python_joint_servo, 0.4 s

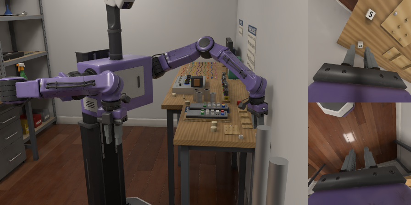R joints 152 81 38 131 66 111 -102, 374 -307 141, 0 0 -100, 92 38 0, 28. L joints 120 31 28 72 -35 -71 97, 616 351 48, 6 11 -99, -85 52 0, 28. Torso joints 674. Base. Camera 1198 -962 589, -66 70 -29, 73 68 -3
right.servo_j([2.649, 1.406, 0.656, 2.287, 1.152, 1.943, -1.785])
right.gripper.move(0.028)
left.servo_j([2.101, 0.549, 0.496, 1.262, -0.618, -1.236, 1.696])
left.gripper.move(0.028)
torso.move(0.674)
base.move(0.000, 0.000, 0.000)

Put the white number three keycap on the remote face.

right.servo_j([2.649, 1.404, 0.657, 2.286, 1.154, 1.943, -1.784])
left.servo_j([2.080, 0.546, 0.493, 1.255, -0.631, -1.208, 1.683])
